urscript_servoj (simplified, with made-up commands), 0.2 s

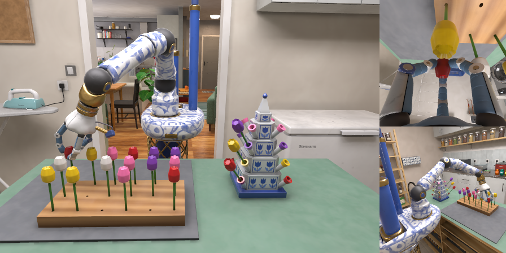R joints -7 53 -40 76 6 53 9, 585 -263 156, -6 -45 -89, 87 -46 17, 27, tips 0 -21 146, 18 11 146, -19 11 146. Torso joints 584. Base. Camera 1293 88 452, -96 3 -28, 3 100 1
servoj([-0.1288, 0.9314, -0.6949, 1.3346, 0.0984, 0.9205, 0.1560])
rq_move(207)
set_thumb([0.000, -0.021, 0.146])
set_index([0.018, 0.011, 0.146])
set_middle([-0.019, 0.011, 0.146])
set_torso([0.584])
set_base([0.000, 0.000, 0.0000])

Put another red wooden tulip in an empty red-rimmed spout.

servoj([-0.1298, 0.9010, -0.7032, 1.3209, 0.0873, 0.9588, 0.1461])
rq_move(233)
set_thumb([0.000, -0.014, 0.143])
set_index([0.009, 0.006, 0.142])
set_middle([-0.009, 0.006, 0.142])
set_base([0.000, 0.000, 0.0002])
